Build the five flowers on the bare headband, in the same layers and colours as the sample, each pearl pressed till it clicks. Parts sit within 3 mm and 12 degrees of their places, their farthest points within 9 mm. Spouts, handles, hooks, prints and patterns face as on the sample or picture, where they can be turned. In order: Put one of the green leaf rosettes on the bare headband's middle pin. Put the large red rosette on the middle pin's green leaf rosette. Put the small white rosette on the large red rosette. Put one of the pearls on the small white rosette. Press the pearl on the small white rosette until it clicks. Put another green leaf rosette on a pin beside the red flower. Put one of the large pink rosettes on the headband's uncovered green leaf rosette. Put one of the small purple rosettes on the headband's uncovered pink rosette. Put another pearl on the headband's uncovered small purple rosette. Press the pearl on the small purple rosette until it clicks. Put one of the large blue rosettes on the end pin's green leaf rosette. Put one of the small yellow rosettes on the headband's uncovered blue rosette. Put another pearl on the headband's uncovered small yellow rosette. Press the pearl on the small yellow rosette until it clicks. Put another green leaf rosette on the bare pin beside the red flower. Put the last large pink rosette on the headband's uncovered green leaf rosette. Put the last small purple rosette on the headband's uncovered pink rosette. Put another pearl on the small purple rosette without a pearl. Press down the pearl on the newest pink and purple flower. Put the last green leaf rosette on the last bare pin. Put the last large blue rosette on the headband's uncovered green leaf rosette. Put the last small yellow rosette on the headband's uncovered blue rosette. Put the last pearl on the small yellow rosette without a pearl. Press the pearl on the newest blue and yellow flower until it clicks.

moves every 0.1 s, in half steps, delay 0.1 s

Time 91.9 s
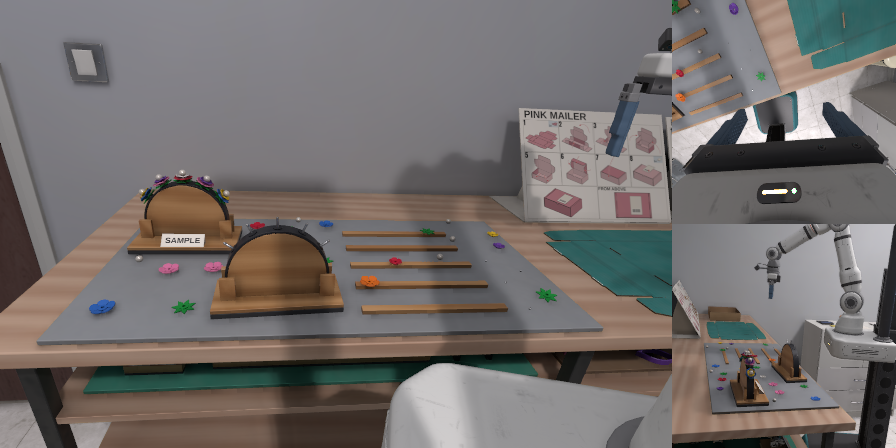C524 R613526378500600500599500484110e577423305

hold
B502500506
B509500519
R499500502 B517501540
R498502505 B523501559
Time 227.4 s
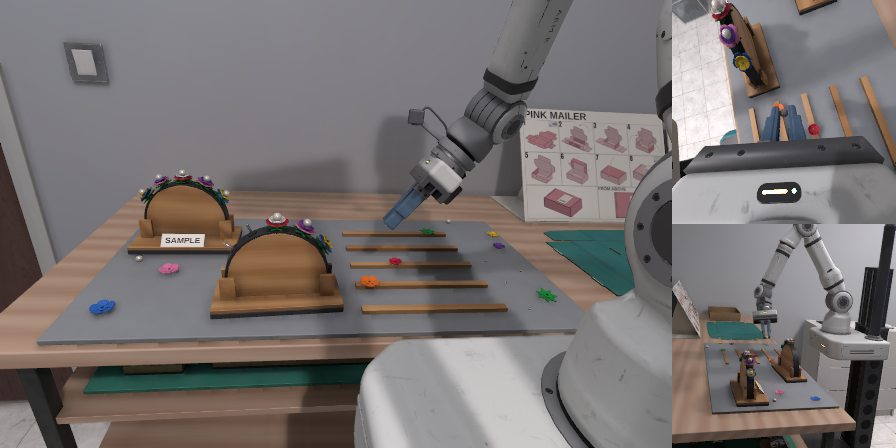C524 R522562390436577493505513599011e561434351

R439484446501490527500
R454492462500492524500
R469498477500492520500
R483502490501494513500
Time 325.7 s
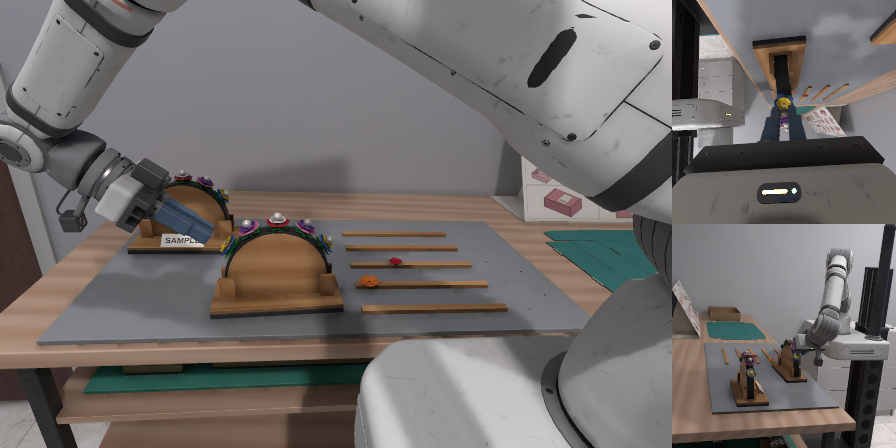C524 R458560370580558513484500599011e481473332

R513510501
R508506501
R506502501
R504502500
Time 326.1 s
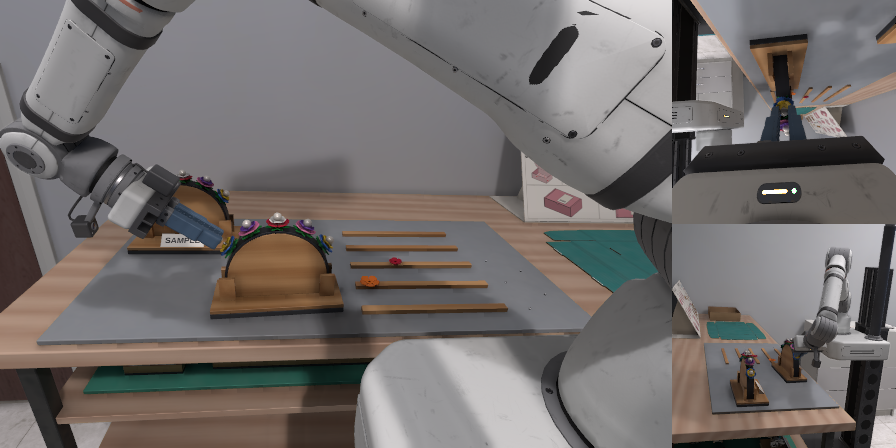C524 R460562370580558513484500599011e482472333

R502502501
R502502501
R504502502
R504502500
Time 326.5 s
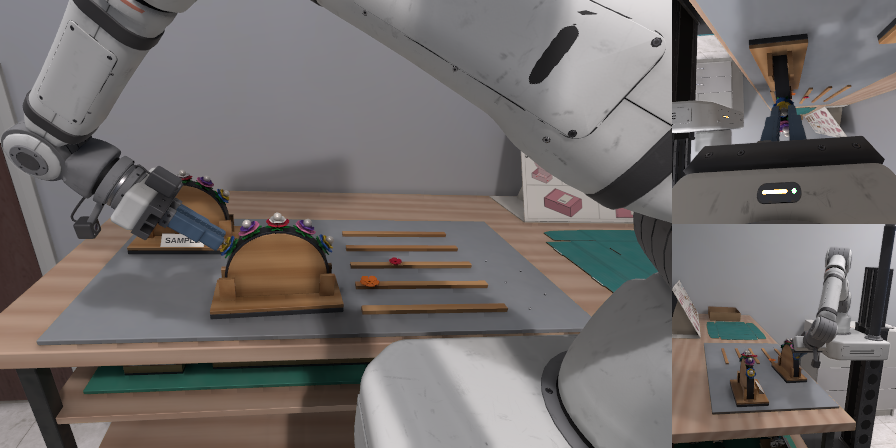C524 R461563370580558513484500599011e482472333

hold
R503502499
hold
R502500501
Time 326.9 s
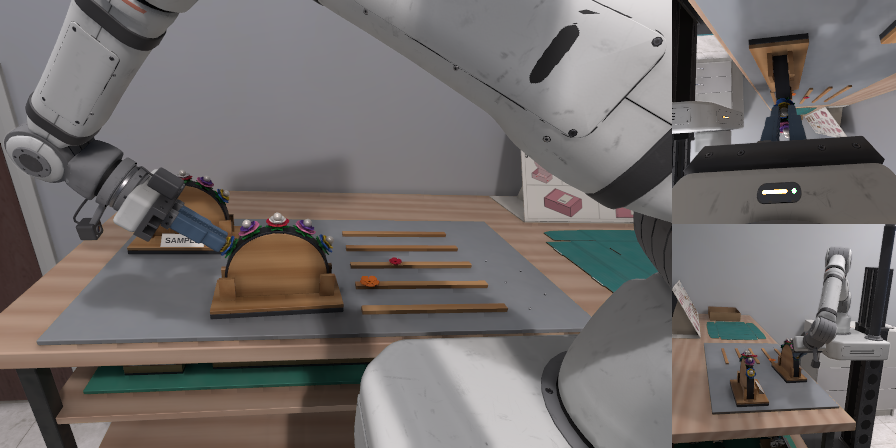C524 R462563370580558513484500599011e482472333

hold
hold
R502500501500500500505
hold
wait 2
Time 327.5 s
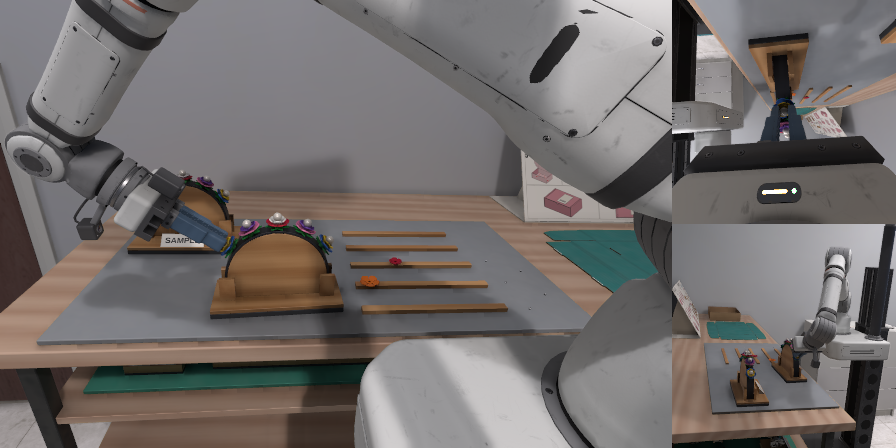C524 R462563370580558513484500599013e482472333

hold
R498498499
R496496498
R492494499
R490494498
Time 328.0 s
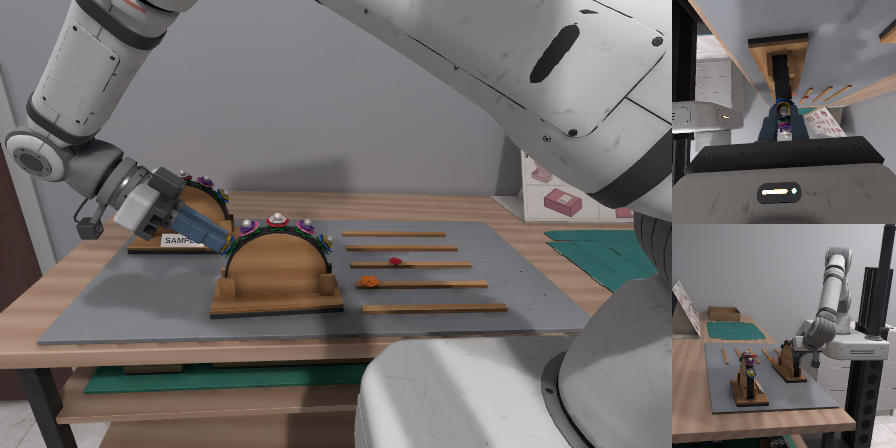C524 R461563370580558513484500599016e482472333

R490492498
R492494499
hold
hold
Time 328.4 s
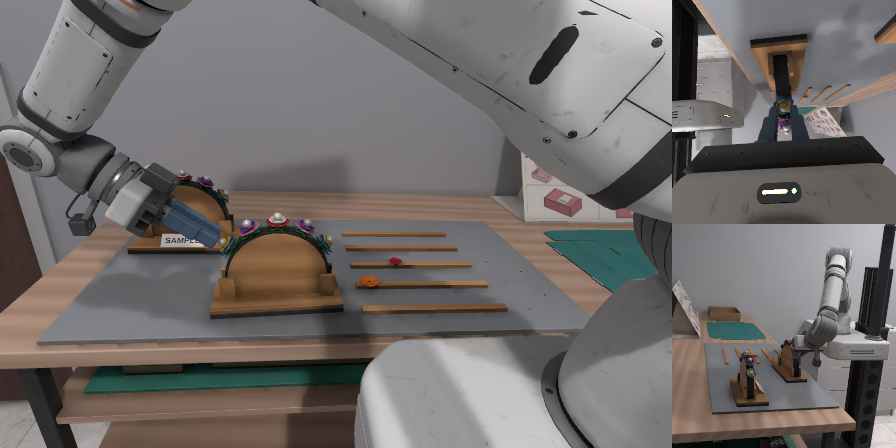C524 R459561370580558513484500599016e482472333

R500498500
hold
hold
R500500496500500500484
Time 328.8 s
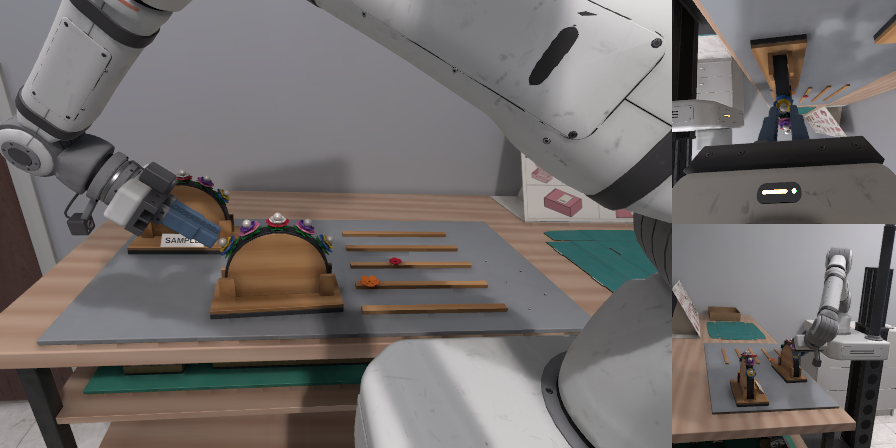C524 R459561370580558513484500599016e481472333

R501502492
hold
hold
R502500501
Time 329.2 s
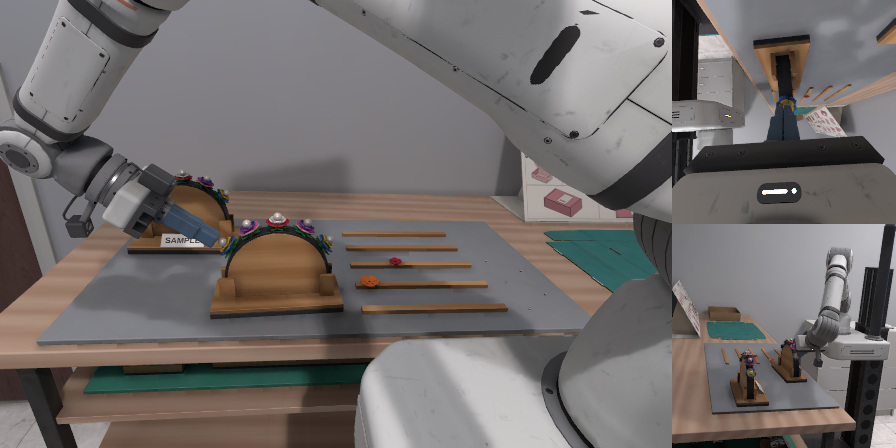C524 R459562369580558513484500599000e481472332

R502502501
R504504500
R508506501
R510508502
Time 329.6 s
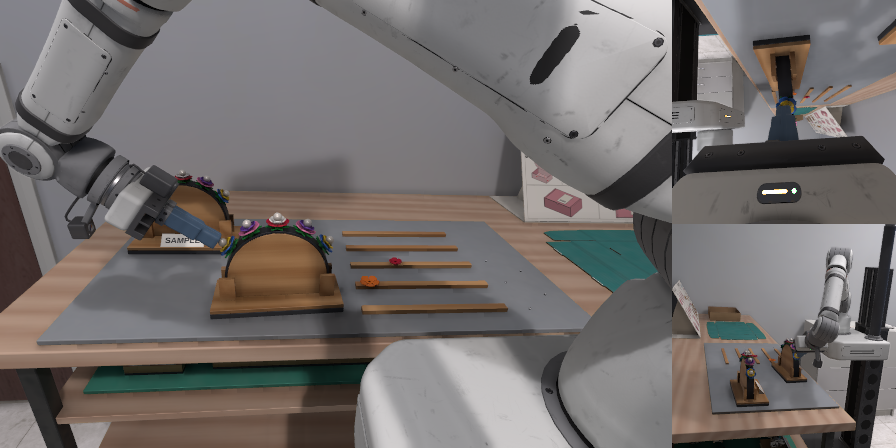C524 R460562369580558513484500599000e481472332

R513510501
R516514503
R521518503
R523520504
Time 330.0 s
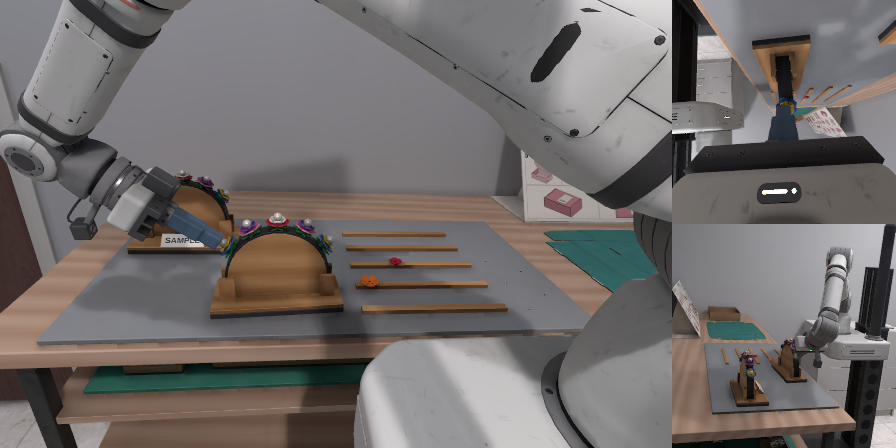C524 R460563369580558514484499599000e482472332

hold
R516516503
R508512501
R504508502
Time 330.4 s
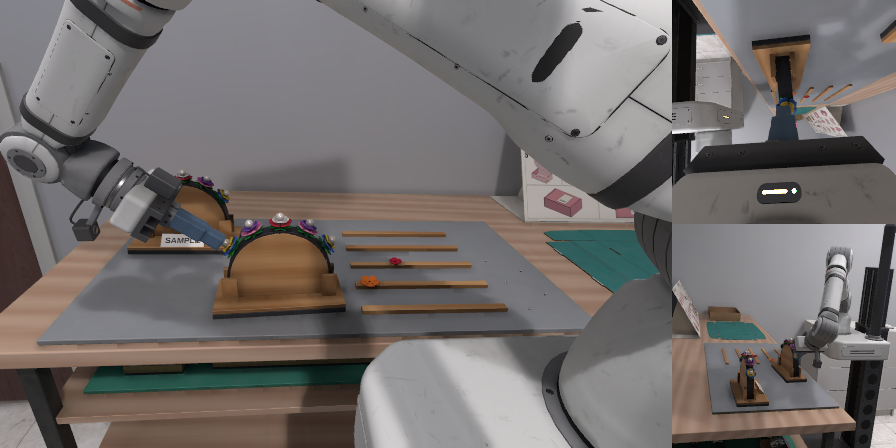C524 R461563369580558514484499599000e482472332

R500504500
R497502501
R497500501
hold
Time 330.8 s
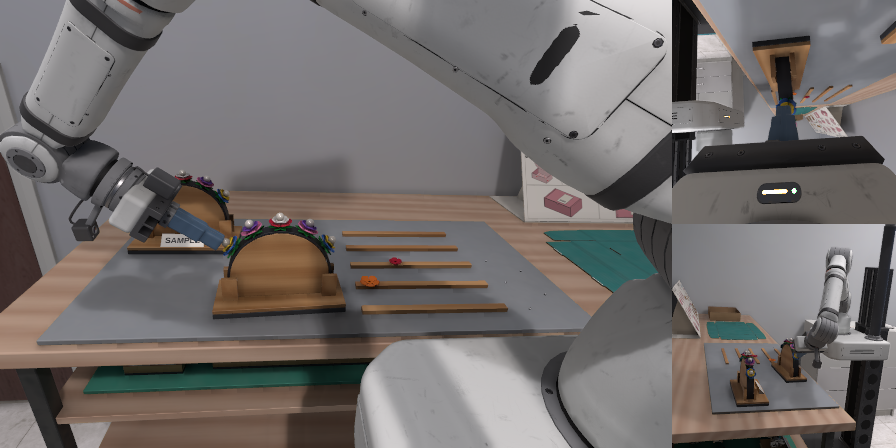C524 R461563369581558513484500599000e482472332

hold
hold
R501502498
R503502499
R506506501
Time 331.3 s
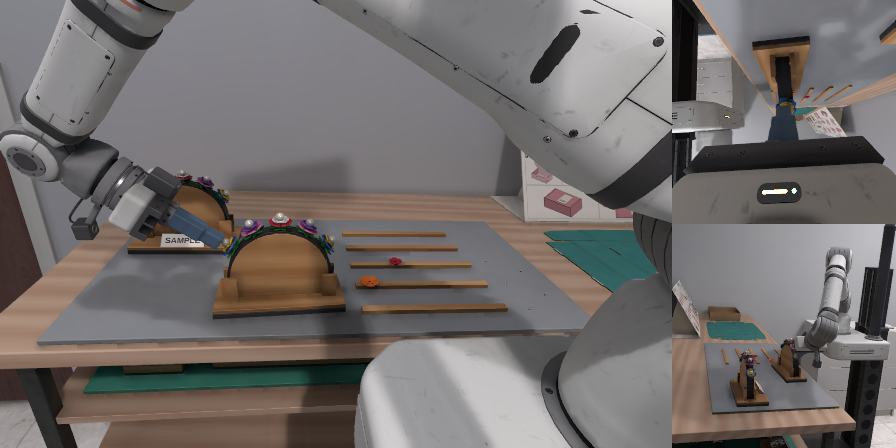C524 R461563369580558513484500599000e482472332

R510510502
R514514502
R520518505
R522520505
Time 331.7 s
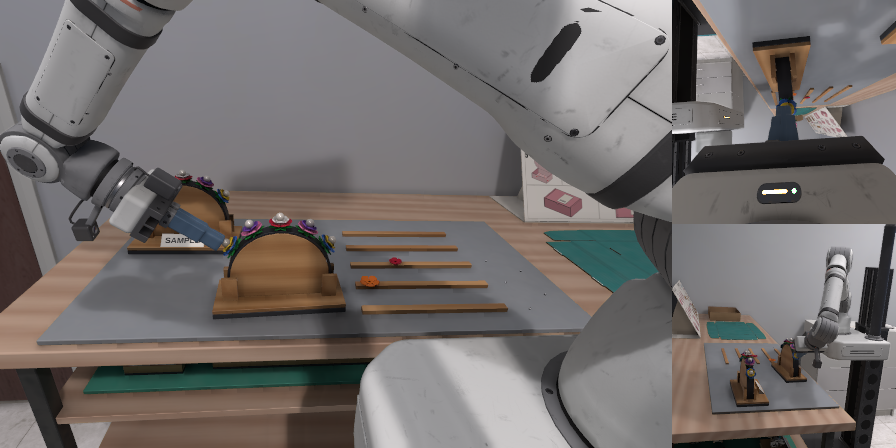C524 R461563369580558514484499599000e482472332

hold
R518516504
R514512502
R510508502
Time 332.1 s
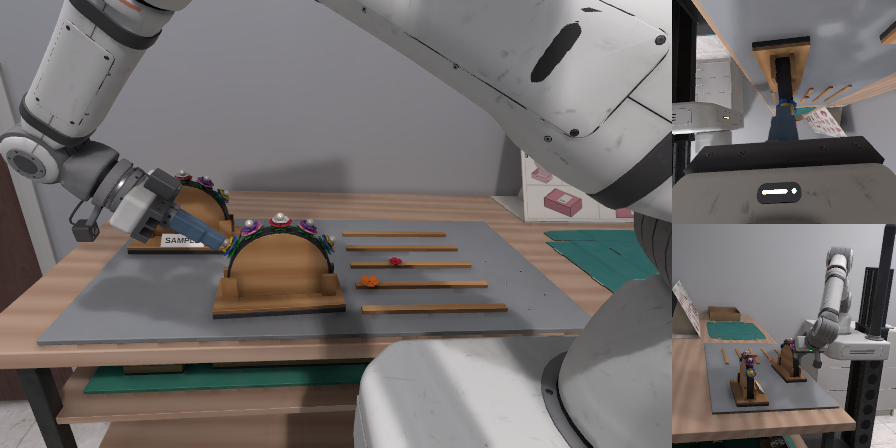C524 R461563369580558514484499599000e482472332

R504504502
R504502502
R502500501
hold
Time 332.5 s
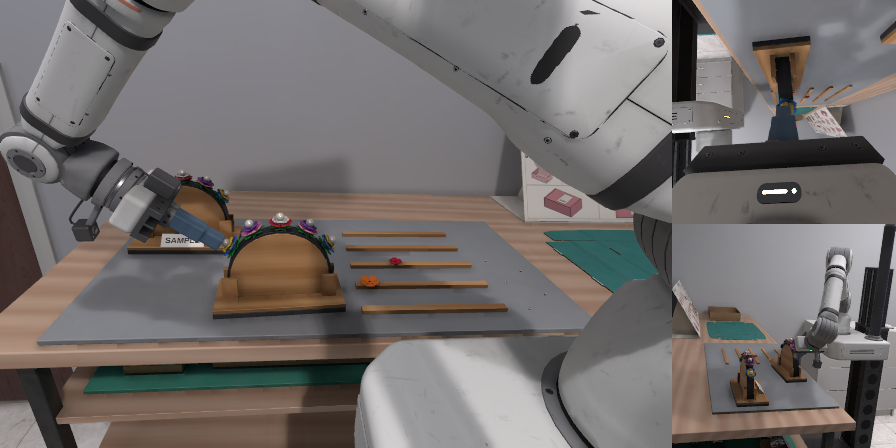C524 R461563369580558513484500599000e482472332

hold
R494492499498500504540
R484482497499500508540
R474462495497500516540
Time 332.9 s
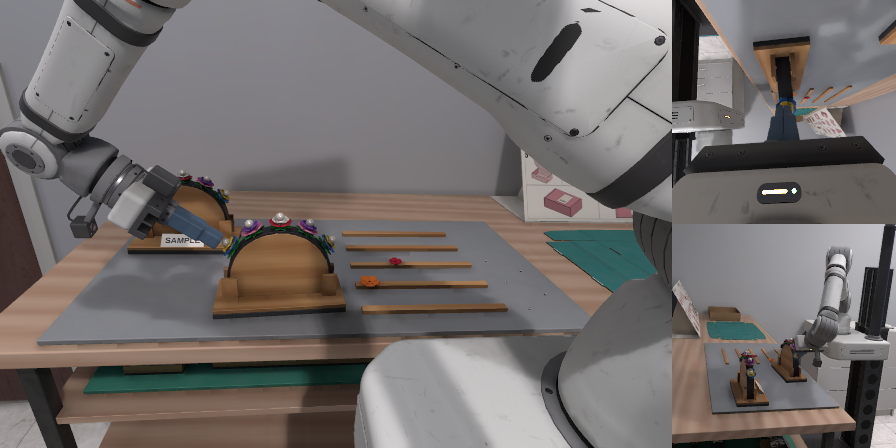C524 R460562369579560513484500599004e482471332

R469444495496500523540
R473432497497500527540
R477436496496500529534
R484452497495500526500
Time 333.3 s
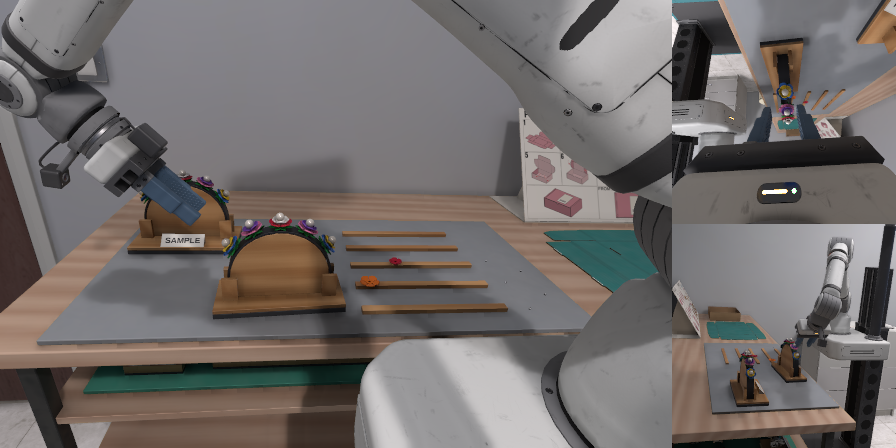C524 R454549368568573511484500599040e487462330

R492470499497500521500
R496486498499500513500
hold
R500500500
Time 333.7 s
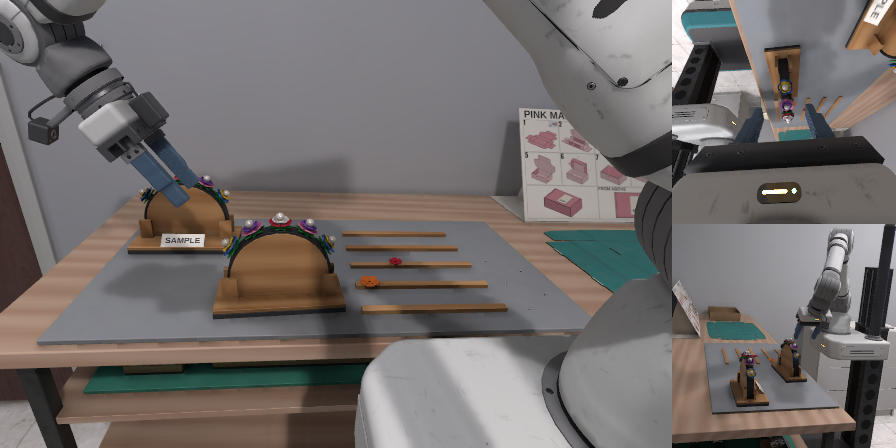C524 R452544368557581510484500599060e494453328

hold
hold
hold
hold
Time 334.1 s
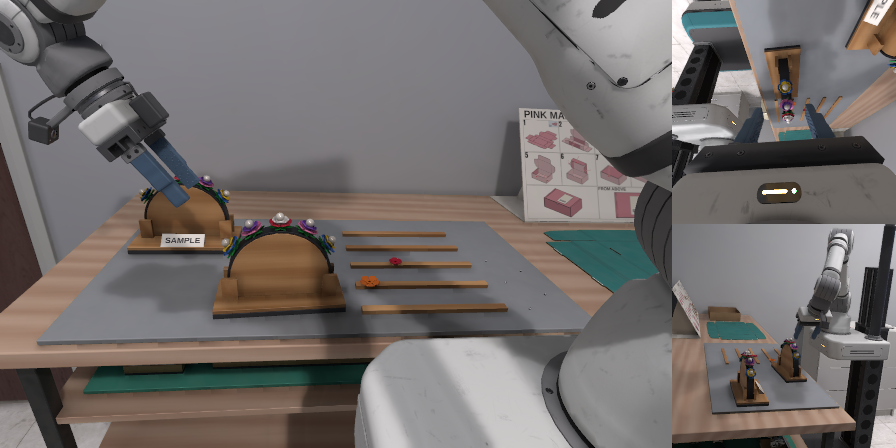C524 R452544368557581510484500599060e494453328

hold
hold
hold
hold
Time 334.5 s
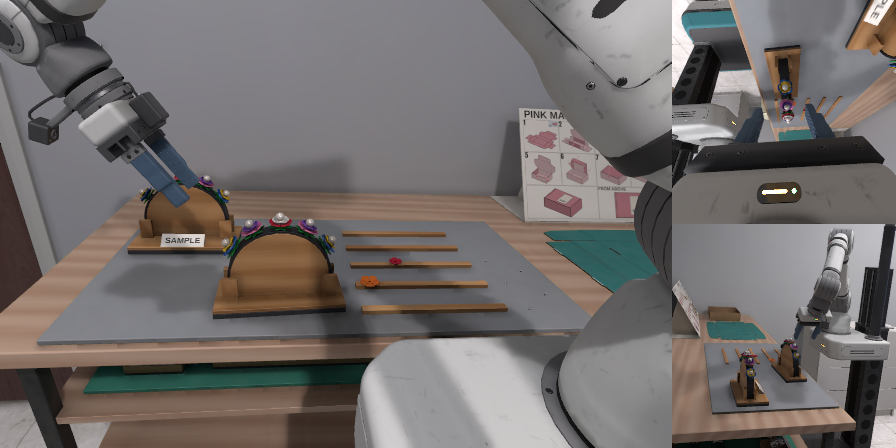C524 R452544368558581510484500599060e494453328

done
